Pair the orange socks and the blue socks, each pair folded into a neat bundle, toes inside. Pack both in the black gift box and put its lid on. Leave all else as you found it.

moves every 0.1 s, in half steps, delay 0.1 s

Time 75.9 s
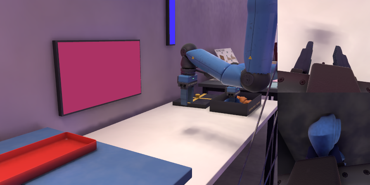C512 R636604623500600500559500581019e673538552 L554575541497600505561498579045e602539477

R500500500500500500540
R500500500500500500540
hold
hold
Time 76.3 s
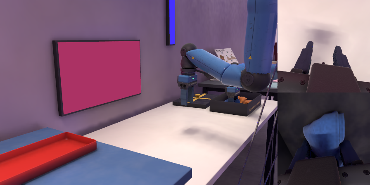C512 R636604623500600500560500580059e673538552 L554575541497600505561498579045e602539477

hold
hold
hold
hold
R500488500
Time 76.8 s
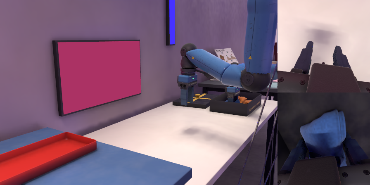C512 R636604623500600500560500580080e673538552 L554575541497600505561498579045e602539477

R500468500
R500448500
R500434498
R505424495502500500500
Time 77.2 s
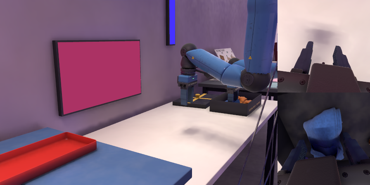C512 R636596623500600500560500580080e673538552 L554575541497600505561498579045e602539477

R512416492504500501500
R516412489504500503500
R519412487506500503500
R514434488
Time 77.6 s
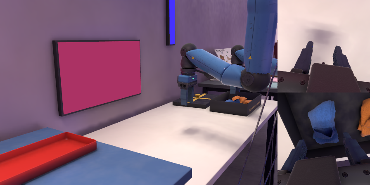C512 R639577621498600503560499580080e674538550 L554575541497600505561498579045e602539477

R507470493
R502494498500500500500
hold
hold
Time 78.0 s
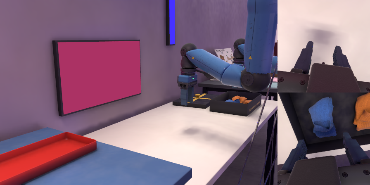C512 R640571620498600505560498580080e674538549 L554575540497600505561498579045e602539477

R478506539500498502480
R457512577501498504500
R450514594501496504500
R449514594502496502500
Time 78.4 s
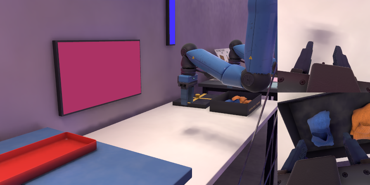C512 R635573631496600505559499581080e670539557 L554575540497600505561498579045e602539476

R450512592503496505500
R451512588
R453512589503496505500
R451512588503496505500
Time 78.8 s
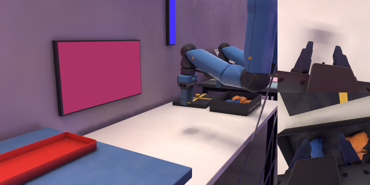C512 R624576651493600506556499583060e662537575 L554575541497600505561498579045e602539477

R453512587501496504500
R456512581501498504500
R460510574503498505500
R463510566
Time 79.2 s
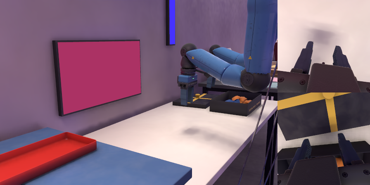C512 R614579670490599506554500584060e654532592 L554575541497600505561498579045e602539476

R469508557502498502500
R475506546502498502500
R487502528502498502500
R496500509
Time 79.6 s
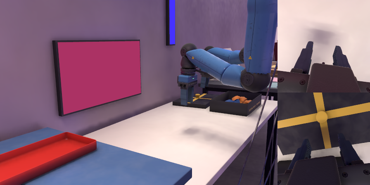C512 R608581681488599507553501585060e648525604 L554575541497600505561498579045e602539477

hold
hold
hold
R480520510
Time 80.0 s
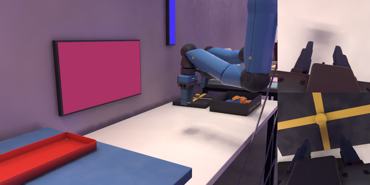C512 R607581682488599507553501585060e648524605 L554575540497600505561498579045e602539477

R461542521
R461548523
R470544519
R484540511
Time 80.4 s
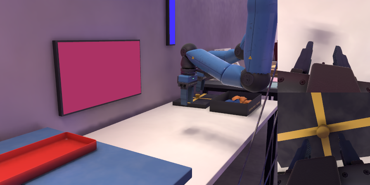C512 R601589686488599507553501585060e644520610 L554575541497600505561498579045e602539476

R493536503
R498530500
R500522500
R500512500
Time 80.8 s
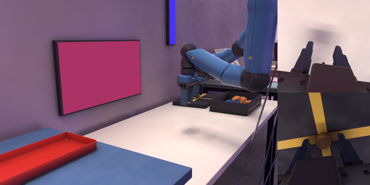C512 R599597687488599507553501585060e641516614 L554575540497600505561498579045e602539477

hold
R500500500
hold
R502500498500500500460
R500500500500500500460
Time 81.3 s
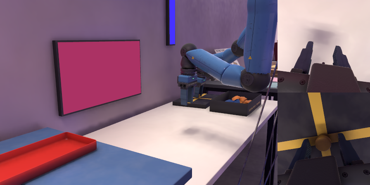C512 R599598687488599507553501585060e641516615 L554575541497600505561498579045e602539477

R500500500500500500460
R500498500
R500498500500500500460
R500498500500500500466
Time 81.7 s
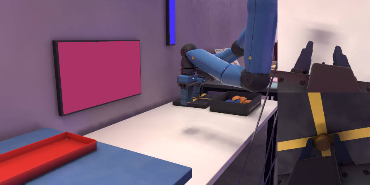C512 R599598687488599507552501585034e641516615 L554575541497600505561498579045e602539477

hold
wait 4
R500474500
R500448500
R502426498
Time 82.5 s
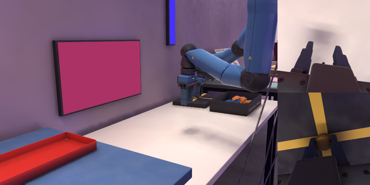C512 R599596687488599507553501585031e641516614 L554575541497600505561498579045e602539477

R507414493
R525422474
R545440456500502500500
R563468439500504500500
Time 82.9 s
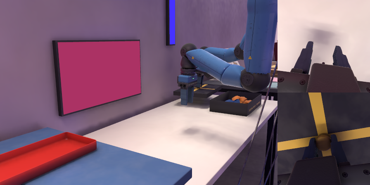C512 R601579685488599507552500585031e644521609 L554575541497600505561498579045e602539477

R572490430500504500500
R575500427498504500500
R575502427498504500500
R573502424498504500500
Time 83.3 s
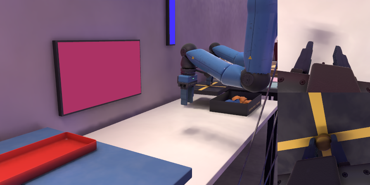C512 R616575670488599508555500584031e654531593 L554575541497600505561498579045e602539477

R573502426500504500500
R570502430500504498500
R568502433
R560500442498504500500
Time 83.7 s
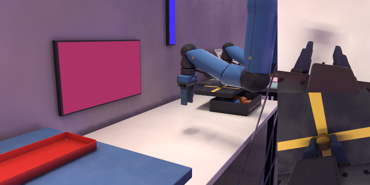C512 R631575654488599508557500582031e663537576 L554575541497600505561498579045e602539477

R552500449
R545500454500502500500
R538504460500502500500
R528512473
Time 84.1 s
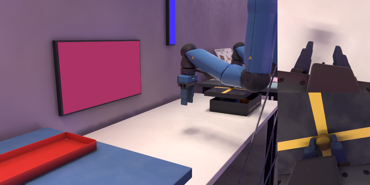C512 R643575642488599508559500581031e668539563 L554575541497600505561498579045e602539477

R517518483
R510512492
hold
hold
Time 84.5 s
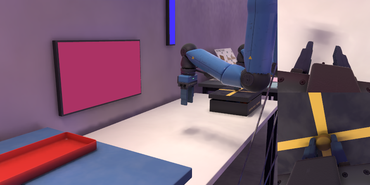C512 R647578638488599508560501580031e669539557 L554575540497600505561498579045e602539477

R500502500
R500504500
R500508500
R498510500
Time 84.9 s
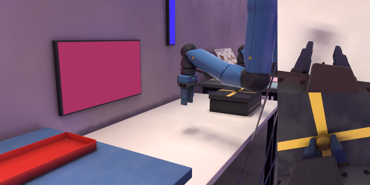C512 R647579638488599508560500580031e669539557 L554575541497600505561498579045e602539477

R500512500
R500512500
R500508498500502500500
hold
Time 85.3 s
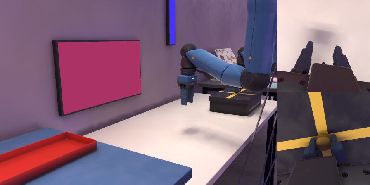C512 R647582638488599508560501580031e669539556 L554575541497600505561498579045e602539477

hold
R500498500
R500500500
R500506500
R500514500
R500516500
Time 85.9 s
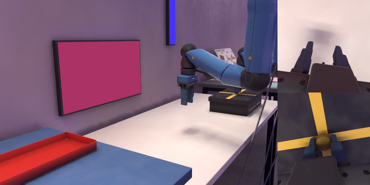C512 R647583638488599508560500580031e669539556 L554575541497600505561498579045e602539477

R500512500
R500510500
R500506498
R500504498
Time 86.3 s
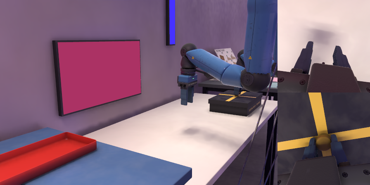C512 R647586638488599508560501580031e669539556 L554575541497600505561498579045e602539477

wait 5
R500504500500500500540
R500504500500500500540
R500504500500500498540
R500504500500500498540
R500504500500500500540
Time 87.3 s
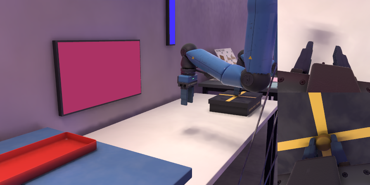C512 R647586638488599509560500580033e669539556 L554575540497600505561498579045e602539476

R500500500500500500532
hold
hold
hold
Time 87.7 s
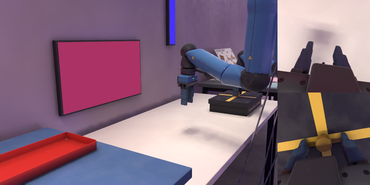C512 R647587638489599508560500580071e669539555 L554575541497600505561498579045e602539477

hold
R500492500
R502468500
R507444503
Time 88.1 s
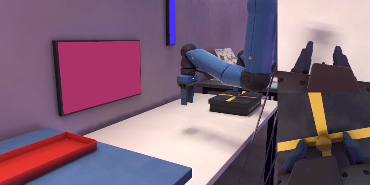C512 R647586638489599509560500580080e669539555 L554575541497600505561498579045e602539477

R525428517506500501500
R545422533510500502500
R559424544512500500500
R557436541512500500500
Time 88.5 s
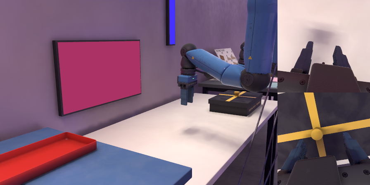C512 R653571642488598513560497580080e669539559 L554575540497600505561498579045e602539477

R534466523
R511490506
hold
R498500500502500500500
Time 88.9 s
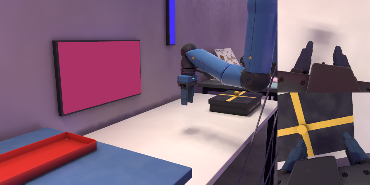C512 R661563647487598518560493580080e668539564 L554575541497600505561498579045e602539477

hold
hold
hold
hold
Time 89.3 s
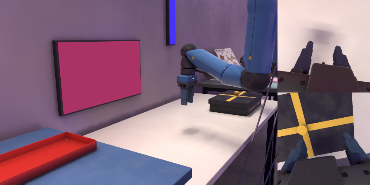C512 R661563647487597519560493580080e668539564 L554575540497600505561498579045e602539477

hold
hold
hold
hold
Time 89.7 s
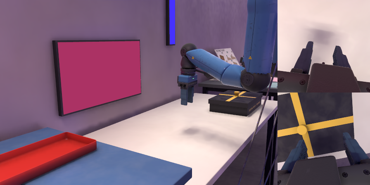C512 R661563647487597519560493580080e668539564 L554575541497600505561498579045e602539477

hold
hold
hold
hold
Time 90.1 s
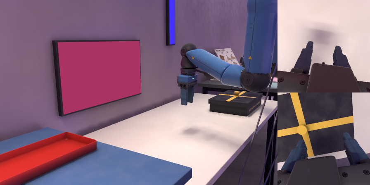C512 R661563647487597519560493580080e668539564 L554575541497600505561498579045e602539477

done
